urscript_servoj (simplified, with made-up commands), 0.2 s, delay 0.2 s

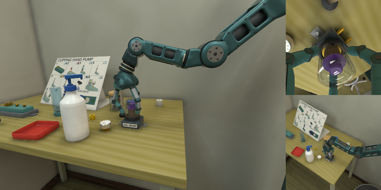R joints -18 41 63 5 -75 171, 596 170 72, -16 -7 -98, -88 -44 17, 65, tips 0 -41 152, 35 20 152, -35 20 152. Torso joints 811. Base. Camera 348 629 261, 38 -89 -24, -92 -39 -2
servoj([-0.3076, 0.7225, 1.1003, 0.0848, -1.3052, 2.9856])
rq_move(143)
set_thumb([0.000, -0.041, 0.152])
set_index([0.035, 0.020, 0.152])
set_middle([-0.035, 0.020, 0.152])
set_torso([0.811])
set_base([0.000, 0.000, 0.0000])

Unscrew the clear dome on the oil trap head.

servoj([-0.3075, 0.7278, 1.0899, 0.0911, -1.3065, 2.9704])
rq_move(180)
set_thumb([0.000, -0.036, 0.152])
set_index([0.030, 0.018, 0.152])
set_middle([-0.029, 0.017, 0.152])
set_base([0.000, 0.000, -0.0002])
